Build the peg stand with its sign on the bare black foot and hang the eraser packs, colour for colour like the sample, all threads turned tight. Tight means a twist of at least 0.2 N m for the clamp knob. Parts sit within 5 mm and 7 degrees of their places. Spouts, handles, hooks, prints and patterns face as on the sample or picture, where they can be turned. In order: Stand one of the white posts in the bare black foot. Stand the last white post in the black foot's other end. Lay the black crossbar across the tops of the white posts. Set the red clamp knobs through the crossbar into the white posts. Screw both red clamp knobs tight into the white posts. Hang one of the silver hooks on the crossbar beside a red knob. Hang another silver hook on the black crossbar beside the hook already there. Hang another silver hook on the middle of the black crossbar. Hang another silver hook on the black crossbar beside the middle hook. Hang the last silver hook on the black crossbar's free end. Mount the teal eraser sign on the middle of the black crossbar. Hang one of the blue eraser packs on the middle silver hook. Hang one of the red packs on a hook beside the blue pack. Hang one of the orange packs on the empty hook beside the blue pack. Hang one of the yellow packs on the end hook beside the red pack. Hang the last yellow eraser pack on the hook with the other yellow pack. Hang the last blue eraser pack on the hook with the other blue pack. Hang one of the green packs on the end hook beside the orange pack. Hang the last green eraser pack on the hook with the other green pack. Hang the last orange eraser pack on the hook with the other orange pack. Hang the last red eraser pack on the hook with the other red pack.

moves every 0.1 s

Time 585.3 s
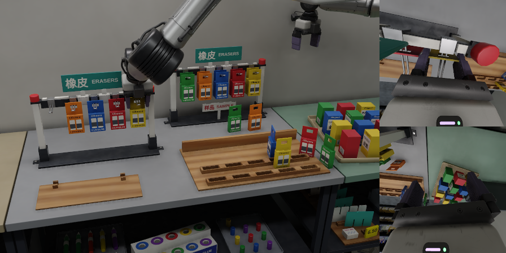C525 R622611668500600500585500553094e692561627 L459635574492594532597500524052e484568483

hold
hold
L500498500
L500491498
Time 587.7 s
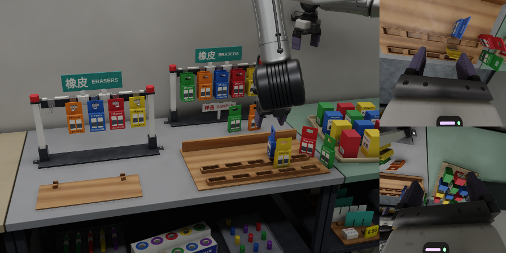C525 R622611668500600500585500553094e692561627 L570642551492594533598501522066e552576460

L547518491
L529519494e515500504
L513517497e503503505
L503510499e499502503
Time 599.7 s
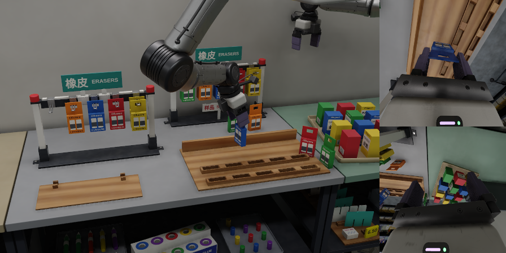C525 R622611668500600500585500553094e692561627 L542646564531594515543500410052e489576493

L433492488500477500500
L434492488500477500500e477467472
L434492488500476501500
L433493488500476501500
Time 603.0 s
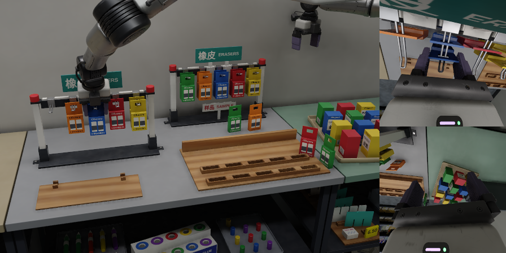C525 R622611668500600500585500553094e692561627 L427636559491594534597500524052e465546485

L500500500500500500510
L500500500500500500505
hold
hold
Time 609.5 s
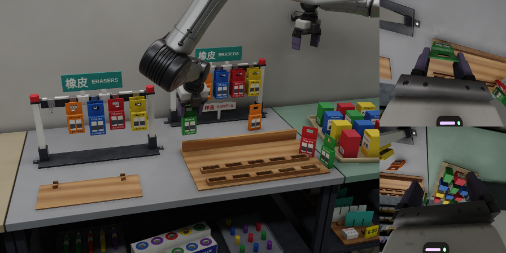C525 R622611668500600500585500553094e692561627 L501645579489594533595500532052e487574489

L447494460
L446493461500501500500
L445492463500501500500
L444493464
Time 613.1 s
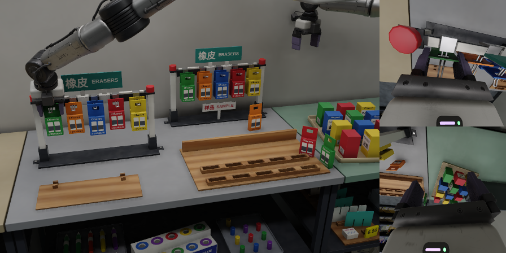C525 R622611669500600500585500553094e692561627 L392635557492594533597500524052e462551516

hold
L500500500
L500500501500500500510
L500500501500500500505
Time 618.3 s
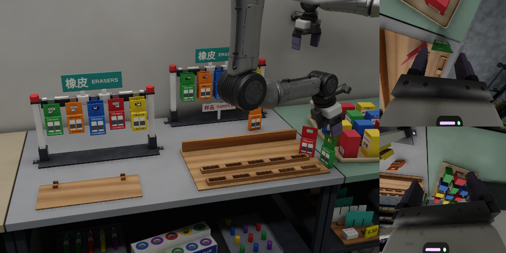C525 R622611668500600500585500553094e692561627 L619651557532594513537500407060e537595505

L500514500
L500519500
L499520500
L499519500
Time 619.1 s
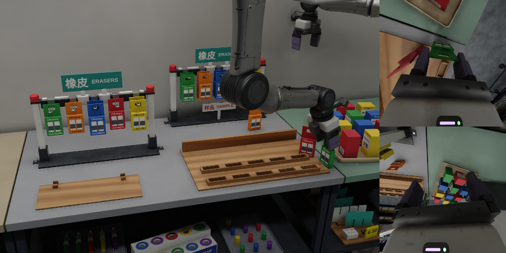C525 R622611668500600500585500553094e692561627 L619663557532594513537500407052e539596507

hold
hold
L500498500
L500492500500500500495
L499485500
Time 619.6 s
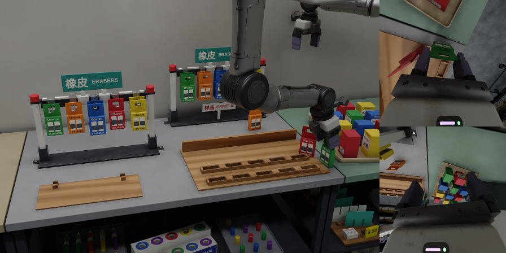C525 R622611668500600500585500553094e692561627 L619661557532594513537500407052e539596507

L493478499500499500500
L484475499500497500500e482498492
L465479497500493500500e469496486
L448486496500490500500
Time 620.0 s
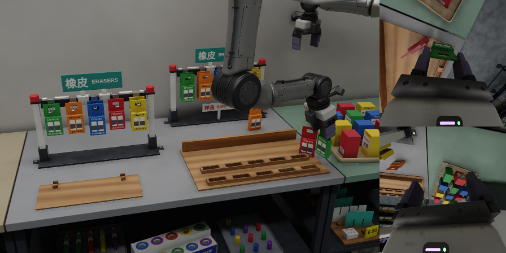C525 R622611669500600500585500553094e692561627 L612652556531594515542500409052e531595503

L438491494500489500500
L436494494500488500500
L435495494500488500500
L434495494500488500500
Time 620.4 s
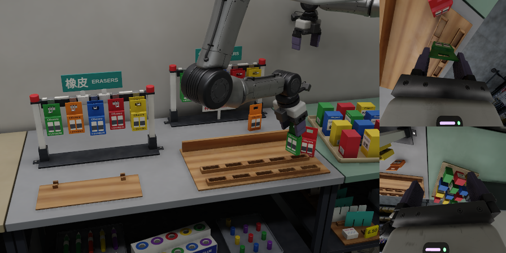C525 R622611668500600500585500553094e692561627 L585649553529594520557500418052e511588492

L434494494500488500500
L435495494500488501500
L435495494500488501500
L435495494500488500500
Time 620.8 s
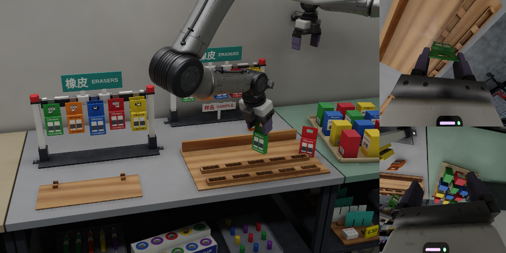C525 R622611668500600500585500553094e692561627 L557646551524594524570500429052e493575483

L434494494500488500500
L435494494500488500500
L435495494500488500500
L435495494500488500500
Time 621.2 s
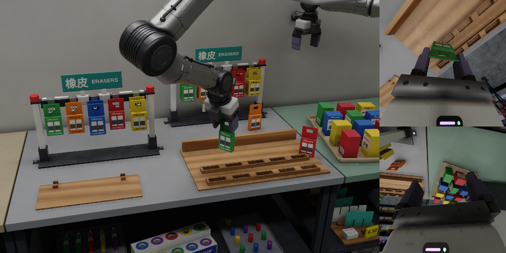C525 R622611668500600500585500553094e692561627 L529644548520594528582500443052e478560478

L434494493500487501500
L434494493500487501500
L434495493500488500500
L435494494500488500500
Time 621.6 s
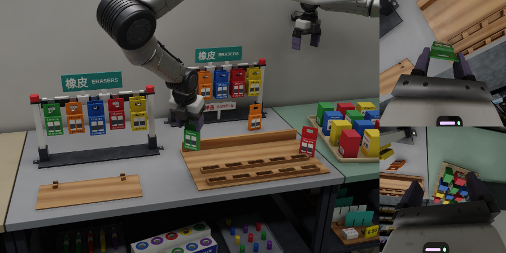C525 R622611668500600500585500553094e692561627 L501641545514594531591500459052e468544476

L434494494500488500500
L435494494500488500500
L435494494500488501500
L435494494500488501500
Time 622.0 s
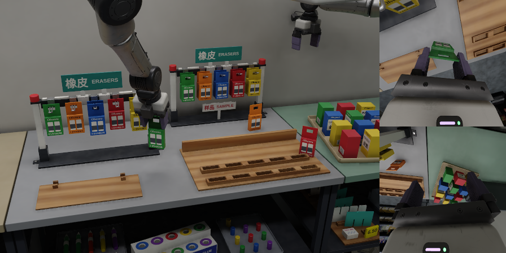C525 R622611668500600500585500553094e692561627 L473639543508594533597500476052e462531477

L434495493500488500500
L434494493500488500500
L434494493500488500500
L435495493500488500500
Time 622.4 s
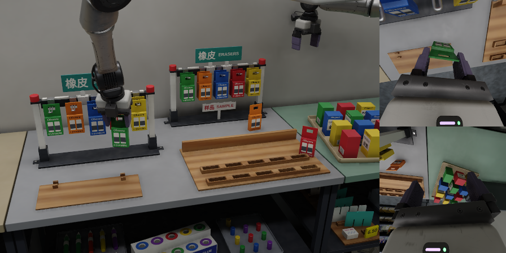C525 R622611668500600500585500553094e692561627 L449637540503594534600500491052e459526480

L435495493500488500500
L435494493500488500500
L435494494500487500500
L436494496500488501500
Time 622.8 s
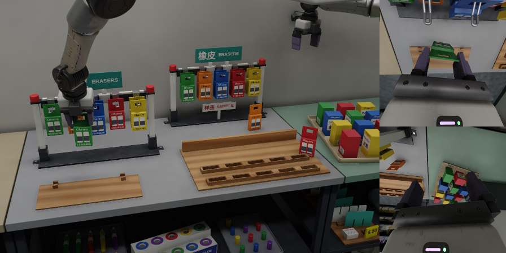C525 R622611668500600500585500553094e692561627 L417634537497594534599500511052e459531483

L442495501500489501500
L452496507500491500500
L470499512500495500500
L485500515
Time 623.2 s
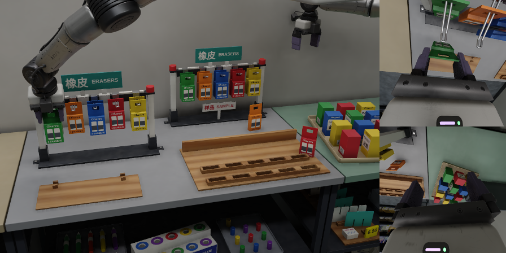C525 R622611668500600500585500553094e692561627 L397632539492594534597500523052e460541493

L495501510499499500500
hold
hold
L501500500
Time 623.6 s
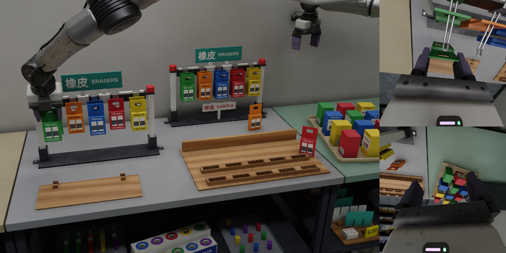C525 R622611668500600500585500553094e692561628 L396632541492594533597500524052e459542496

L500500501
L499501504
L499502509501501500500
L498503512
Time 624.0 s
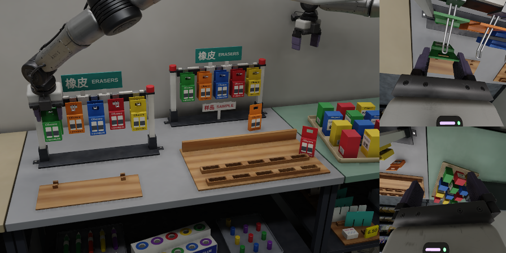C525 R622611668500600500585500553094e692561628 L395633543492594533597500523052e460543498

L497503512
L497503513
L497503513
L497504511
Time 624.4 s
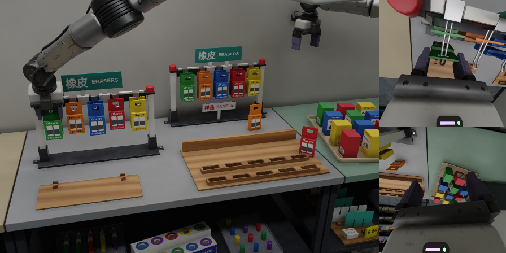C525 R622611668500600500585500553094e692561627 L394634549492594534597500523052e460547504

L498504508
hold
L500501501
hold
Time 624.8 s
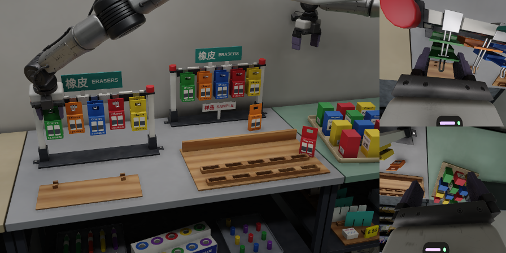C525 R622611668500600500585500553094e692561628 L394635551492594534597500523052e460548508

hold
L500500500500500500510
L500500500500500500505
hold
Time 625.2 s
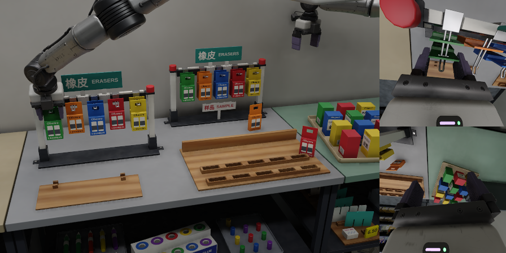C525 R622611668500600500585500553094e692561627 L394635551492594534597500523052e460548508

hold
L500498500
L500492498e495489492
L500484497e494482484
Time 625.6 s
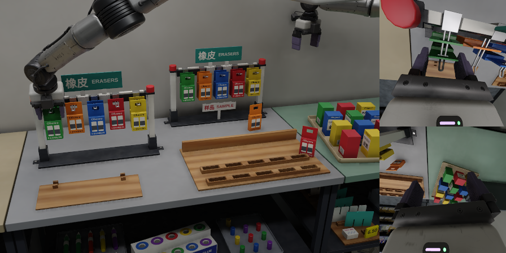C525 R622611669500600500585500553094e692561627 L394634551492594534597500523057e460546506

L502475495
L509473496500500500509
L526478498
L545486502500499500500
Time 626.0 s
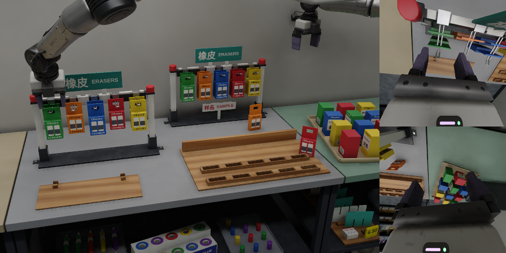C525 R622611668500600500585500553094e692561627 L398624549491594534597501523059e457535494

L559494505
L566499508
L568502510500499499500
L568504512
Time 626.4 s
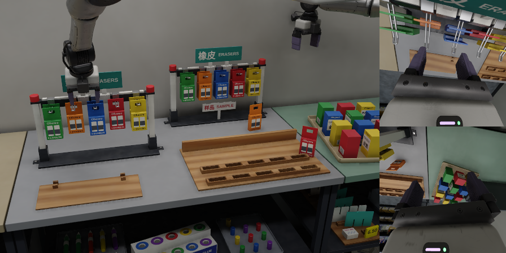C525 R622611668500600500585500553094e692561627 L425623552491594533597501525066e456523484

L567504514500499500500
L567504516501499500500
L566505518501498499500
L565506519500498499500
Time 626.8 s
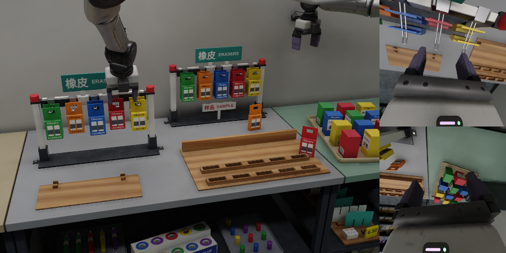C525 R622611668500600500585500553094e692561627 L453624558491594533596500527066e457525483

L564507521
L562507523500499500500
L562507524500498500500e511540516
L562507526
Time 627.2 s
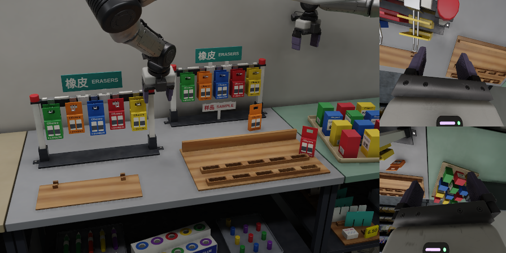C525 R622611668500600500585500553094e692561627 L480627568490594533596500529066e461541487

L561508528500499500500
L561509529500499500500
L560510530500499500500
L559510532500499499500
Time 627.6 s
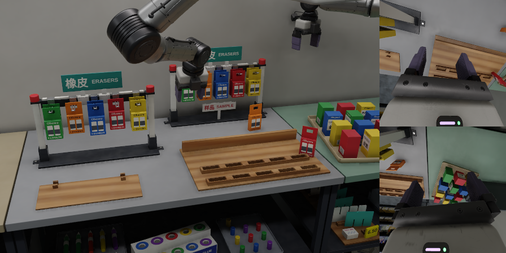C525 R622611668500600500585500553094e692561627 L506631580489594533595500530066e472562498

L557510533500498499500e535543537
L556511535e538539540
L556511537500499500500e541536541
L555512537500499500500e544532541
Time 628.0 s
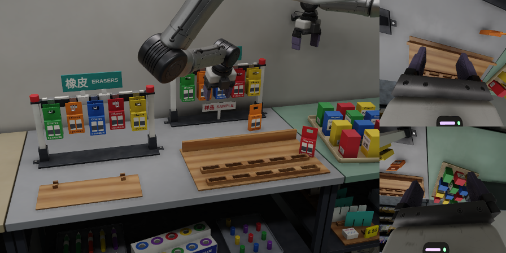C525 R622611668500600500585500553094e692561627 L530636595489594532595500533066e488579514

L554512538e545526542
L553512539500499500500e547521543
L552512540e548515543
L551513540500499500500e549510542
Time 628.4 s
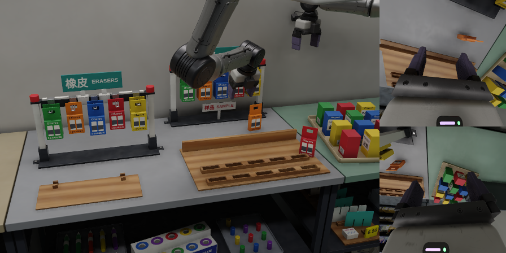C525 R622611668500600500585500553094e692561627 L553641612488594532594500534066e508588533

L545516536500499500500e546506538
L538519531e541502532
L524520520e528500521
L511518510
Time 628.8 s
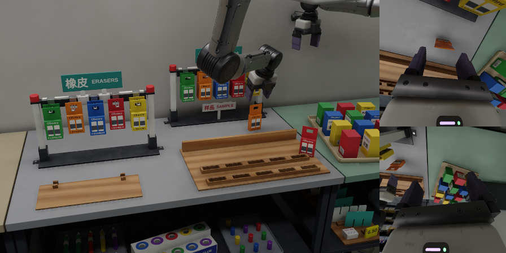C525 R622611669500600500585500553094e692561627 L569648625488594532594500535066e525590546

L502512502
hold
hold
hold
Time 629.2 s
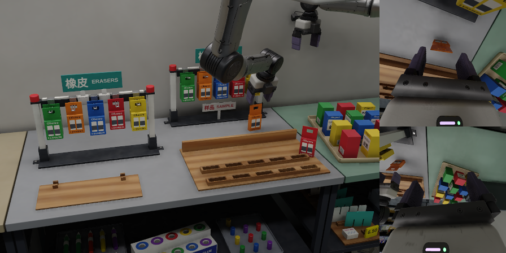C525 R622611668500600500585500553094e692561627 L570651625488594532594500535066e527590547

L499506500500499500500
L498513500500498500500
L499519500
L500521500
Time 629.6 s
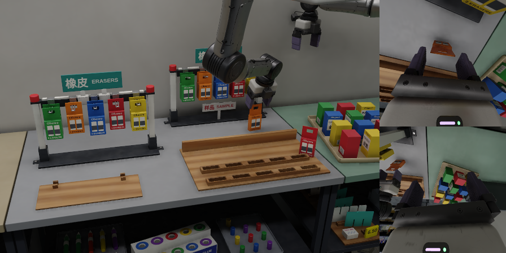C525 R622611668500600500585500553094e692561627 L569657625487594532593500537066e529590547

L500519500
L500515499500500500483
L500508499
hold
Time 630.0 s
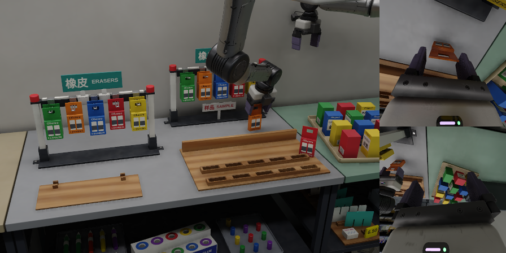C525 R622611668500600500585500553094e692561627 L569663625487594532593500537061e531590548

hold
hold
hold
L500499500
L500493500500500500495
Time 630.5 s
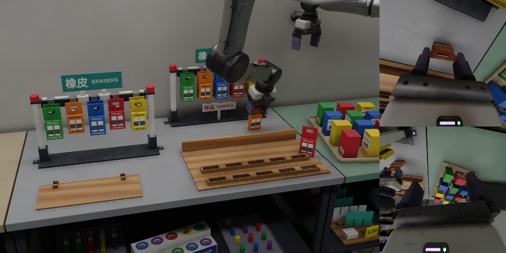C525 R622611668500600500585500553094e692561627 L569662625487594532593500536052e531590548

L499485500
L495477496e484500494
L488474490e476500488
L473479478500501500500e466500476
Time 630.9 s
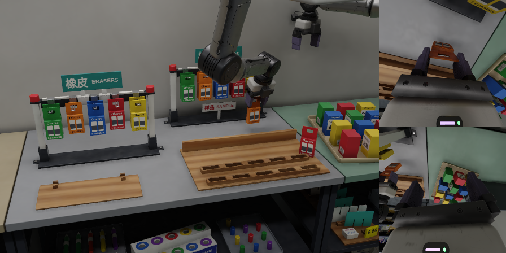C525 R622611668500600500585500553094e692561627 L566652622488594532593500536052e525590545

L460485467e457498465
L452491459500501500500e452495458
L450493458500502500500e453491457
L449494459e454486457
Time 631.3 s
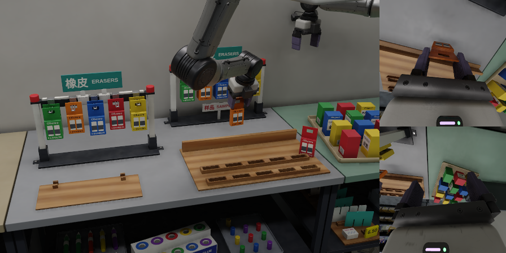C525 R622611668500600500585500553094e692561627 L546648605489594532594500534052e506588528

L447494460500501500500e455481458
L447494461500501500500e457476459
L447494462e459472461
L447493463500501500500e461469463
